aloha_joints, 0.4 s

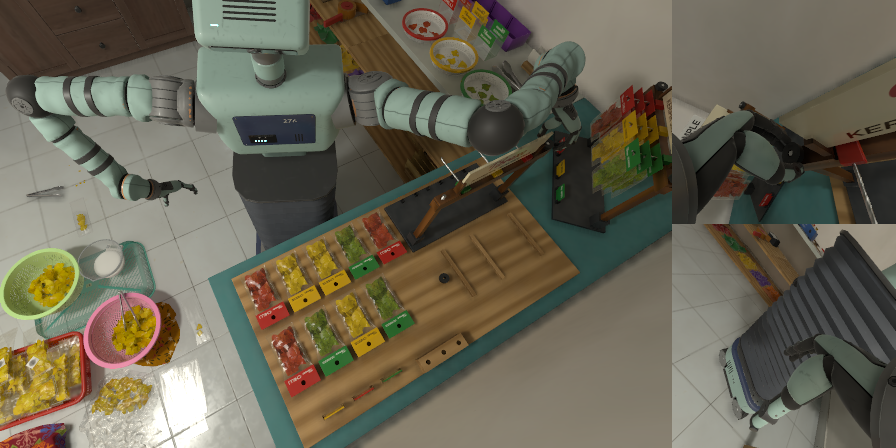R joints -29 95 -35 122 -81 41 40, 64 -379 712, 1 0 -100, -50 87 -1, 81, tips 13 -10 103, 18 89 104, 3 90 105. L joints 120 57 93 106 -49 -95 -63, 167 685 1082, 0 0 -100, -61 -79 0, 29, tips 13 -19 104, 18 -61 105, 3 -60 105. Torso joints 220. Base. Camera 655 73 1749, -40 7 -91, 8 100 4
[2.101, 0.988, 1.623, 1.858, -0.858, -1.654, -1.097, 0.36, 0.013, -0.019, 0.104, 0.018, -0.061, 0.105, 0.003, -0.060, 0.105, -0.504, 1.662, -0.613, 2.126, -1.420, 0.719, 0.706, 1.00, 0.013, -0.010, 0.103, 0.018, 0.089, 0.104, 0.003, 0.090, 0.105, 0.220, 0.000, 0.000, 0.000]

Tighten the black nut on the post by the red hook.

[2.203, 1.136, 1.623, 1.680, -0.871, -1.898, -1.331, 0.11, 0.013, -0.025, 0.104, 0.018, -0.056, 0.105, 0.003, -0.056, 0.105, -0.506, 1.662, -0.613, 2.126, -1.420, 0.718, 0.705, 1.00, 0.013, -0.010, 0.103, 0.018, 0.089, 0.104, 0.003, 0.090, 0.105, 0.221, 0.000, 0.000, 0.000]
